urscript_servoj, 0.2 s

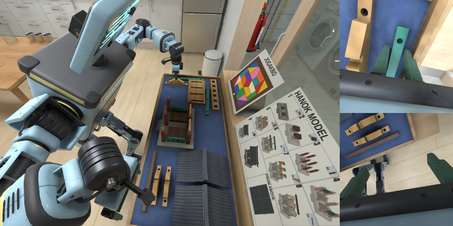R joints 148 73 -91 118 109 -107 49, 402 -363 1030, 0 0 -100, -1 -100 0, 110. L joints 116 96 -94 128 84 -82 -137, 344 445 826, 1 0 -100, -18 98 0, 26. Torso joints 349. Base. Camera 549 -438 1506, -18 62 -76, 96 27 -1
servoj([2.5793, 1.2728, -1.5899, 2.0654, 1.9044, -1.8701, 0.8522]) # right
rq_move(0) # right
servoj([2.0267, 1.6690, -1.6488, 2.2394, 1.4703, -1.4296, -2.3834]) # left
rq_move(195) # left
set_torso([0.349])
set_base([0.000, 0.000, 0.0000])

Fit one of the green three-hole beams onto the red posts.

servoj([2.0227, 1.6681, -1.6515, 2.2389, 1.4658, -1.4240, -2.3826]) # left
set_base([0.000, 0.000, -0.0003])
